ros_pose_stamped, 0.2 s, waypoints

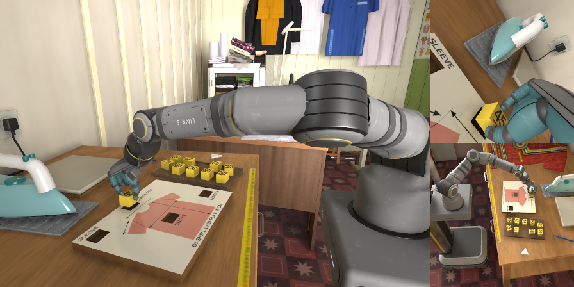R 629 66 49, -2 -22 -98, 100 -7 0, 13, tips 13 21 105, 12 58 105, 6 37 56. Base. Camera 277 535 347, 26 -92 -29, -96 -27 0
pose: {position: {x: 0.6290, y: 0.0663, z: 0.0494}, orientation: {x: 0.728, y: 0.677, z: -0.082, w: 0.076}}
gripper: {position: 0.0135}
thumb: {thumb_x: 0.0128, thumb_y: 0.0213, thumb_z: 0.1047}
index: {index_x: 0.0123, index_y: 0.0580, index_z: 0.1055}
middle: {middle_x: 0.0056, middle_y: 0.0369, middle_z: 0.0562}
base: {forward: 0.0000, left: 0.0000, turn_left: 0.000}

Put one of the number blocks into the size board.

pose: {position: {x: 0.6281, y: 0.0662, z: 0.0460}, orientation: {x: 0.724, y: 0.681, z: -0.083, w: 0.071}}
gripper: {position: 0.0000}
thumb: {thumb_x: 0.0129, thumb_y: 0.0271, thumb_z: 0.1037}
index: {index_x: 0.0130, index_y: 0.0522, index_z: 0.1044}
middle: {middle_x: 0.0055, middle_y: 0.0368, middle_z: 0.0569}
base: {forward: 0.0000, left: 0.0001, turn_left: 0.000}
